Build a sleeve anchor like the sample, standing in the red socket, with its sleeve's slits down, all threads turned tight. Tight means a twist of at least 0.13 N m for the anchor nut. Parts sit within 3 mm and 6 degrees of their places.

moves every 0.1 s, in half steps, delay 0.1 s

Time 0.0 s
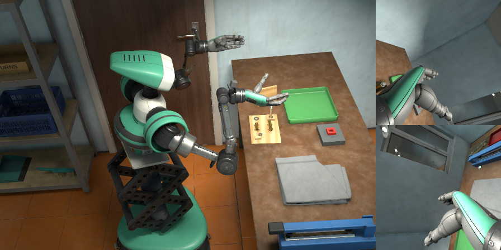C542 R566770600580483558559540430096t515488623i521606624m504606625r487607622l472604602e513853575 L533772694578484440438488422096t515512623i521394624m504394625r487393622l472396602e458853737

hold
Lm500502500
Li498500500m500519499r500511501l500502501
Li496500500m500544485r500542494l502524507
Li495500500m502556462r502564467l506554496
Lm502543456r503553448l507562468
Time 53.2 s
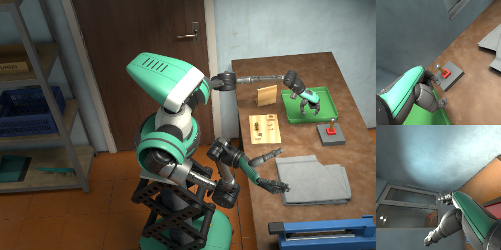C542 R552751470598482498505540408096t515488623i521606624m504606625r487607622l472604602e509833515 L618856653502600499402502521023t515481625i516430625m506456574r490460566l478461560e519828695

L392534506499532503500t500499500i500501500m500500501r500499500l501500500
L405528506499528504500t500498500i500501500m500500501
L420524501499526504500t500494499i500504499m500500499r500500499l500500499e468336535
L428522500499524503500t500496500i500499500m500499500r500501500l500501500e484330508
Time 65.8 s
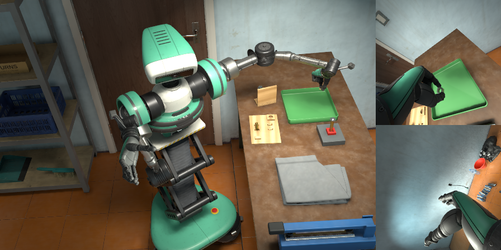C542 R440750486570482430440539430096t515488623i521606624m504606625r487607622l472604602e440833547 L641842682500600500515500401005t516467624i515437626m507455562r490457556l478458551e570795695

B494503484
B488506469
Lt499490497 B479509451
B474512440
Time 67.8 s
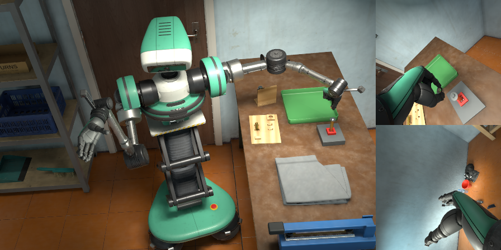C542 R397751513547483414423540450096t515488623i521606624m504606625r487607622l472604602e414833573 L645841646500600501486501401005t515467624i515437626m507455562r490457556l478458551e580795678

L495532498
L495536498
L495534498
L497526499498502501500
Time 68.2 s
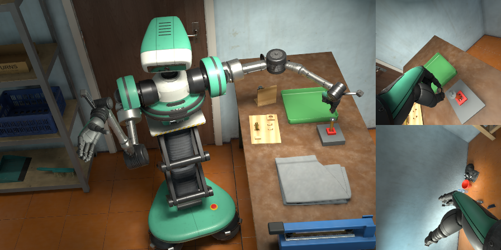C542 R397751513547483414423540450096t515488623i521606624m504606625r487607622l472604602e414833573 L645848645500600501486501401005t515467624i515437626m507455562r490457556l478458551e580795679

L497516499
L498504501500500500500
hold
hold
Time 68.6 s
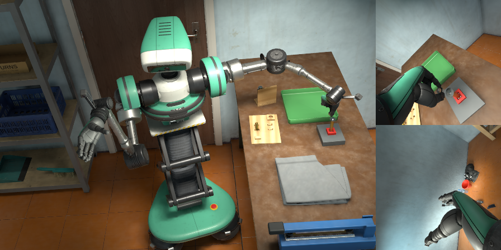C542 R397751513547482414423540450096t515488623i521606624m504606625r487607622l472604602e414833573 L644851645500600500486500401005t515467624i515437626m507455562r490457556l478458551e580795679

hold
L507502495
L513504493499500498500
L516510490497500497500
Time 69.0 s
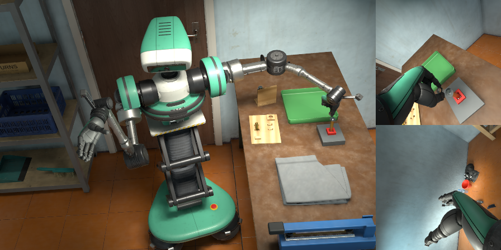C542 R397751513547482414423540450096t515488623i521606624m504606625r487607622l472604602e414833573 L645851644500600500486500401005t515467624i515437626m507455562r490457556l478458551e580796678

L514514491
L509514495
L503510497
hold
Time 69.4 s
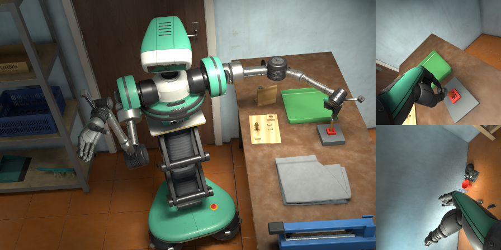C542 R397751513547483414423540450096t515488623i521606624m504606625r487607622l472604602e414833573 L647854643501600499486499401005t515467624i515437626m507455562r490457556l478458551e581803676

hold
hold
L500502500
L500506500
L500508500
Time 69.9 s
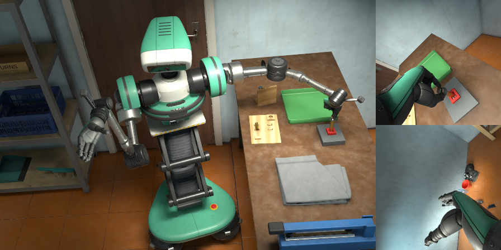C542 R397751513547482414423540450096t515488623i521606624m504606625r487607622l472604602e414833573 L647855643501600499486499401005t515467624i515437626m507455562r490457556l478458551e581804676

L500508500502500499500
L500506500
hold
L500500500
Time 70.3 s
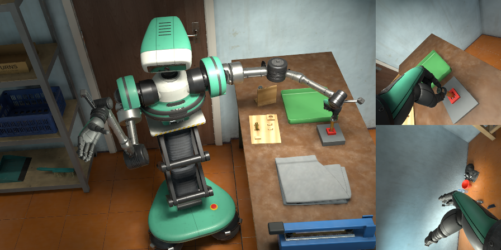C542 R397751513547482414423540450096t515488623i521606624m504606625r487607622l472604602e414833573 L647856643502600500486500401005t515466624i515437626m507455562r490457556l478458551e581805675

hold
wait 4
L501500502500508500500t501488497i502511497
L501498502500538500500t501487496i502513496
L500500500500568500500
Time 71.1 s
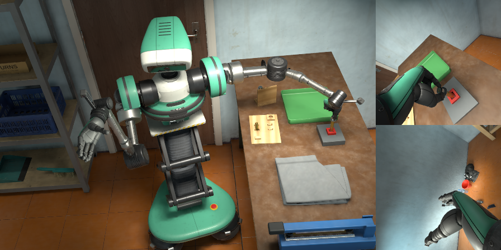C542 R397751513547483414423540450096t515488623i521606624m504606625r487607622l472604602e414833573 L648856643502600500481500402005t516466624i515437626m507455562r490457556l478458551e581804676

L494500502501582502500
L495498504501584502500
L499498504501592502500
L501500502501598502500
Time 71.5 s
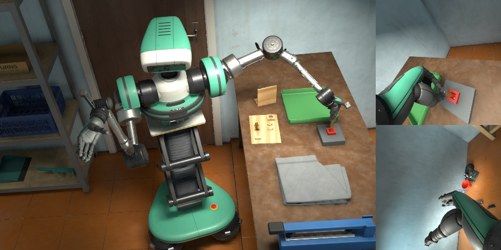C542 R397751513547482414423540450096t515488623i521606624m504606625r487607622l472604602e414833573 L647856643502600500430501428005t516466624i515437626m507455562r490457556l478458551e576778683

L501500502501602502500
L498502501500606500500
L498502501498608501500
L499502498499606503500
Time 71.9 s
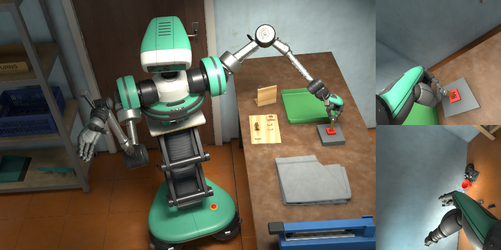C542 R397751513547482414423540450096t515488623i521606624m504606625r487607622l472604602e414833573 L647856643502600500400502494005t516466624i515437626m507455562r490457556l478458551e568767692

L502500495492592503500
L504500494487580505500
L504502492491586505500
L501504496503606497500
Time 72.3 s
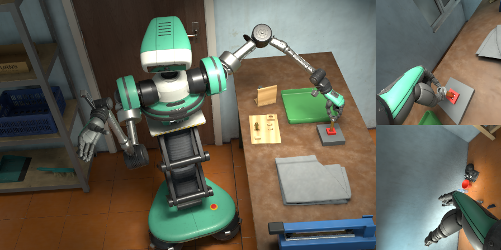C542 R397751513547483414423540450096t515488623i521606624m504606625r487607622l472604602e414833573 L647856643498600495416501554005t516466624i515437626m507455562r490457556l478458551e565773703

L501504497509622488500
L502504499505620490500
L503504497503612497500t499488496
L501504497502600499500
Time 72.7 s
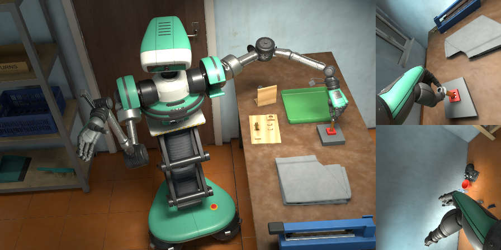C542 R397751513547482414423540450096t515488623i521606624m504606625r487607622l472604602e414833573 L647856643502600499480501598005t516466624i515437626m507455562r490457556l478458551e570794705

L501504497501562502500
L500504500501524502500
hold
hold
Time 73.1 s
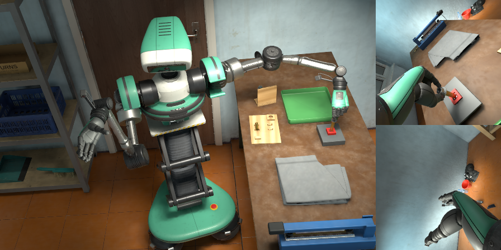C542 R397751513547483414423540450096t515488623i521606624m504606625r487607622l472604602e414833573 L647856642502600498517502598005t516466624i515437626m507455562r490457556l478458551e576799692

hold
hold
L502500499500500500500
hold
hold
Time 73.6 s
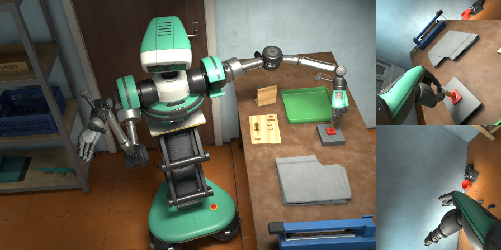C542 R397751513547482414423540450096t515488623i521606624m504606625r487607622l472604602e414833573 L647856642502600498517502598005t515466624i515437626m507455562r490457556l478458551e576799692

hold
hold
L500500500
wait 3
L501502502t500491498i502509498
L501504502502498499500t500497499i501503499
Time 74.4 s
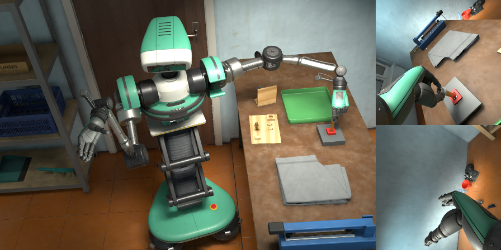C542 R397751513547482414423540450096t515488623i521606624m504606625r487607622l472604602e414833573 L647856643502600498517502598005t515466624i515437626m507455562r490457556l478458551e576799692

L499504503502492499500t500501500i500499500
L501504502502480499500t500502500i499499500
L501504502500446500500t500502500i499498500
L501502502500412500500t500502500i499498500
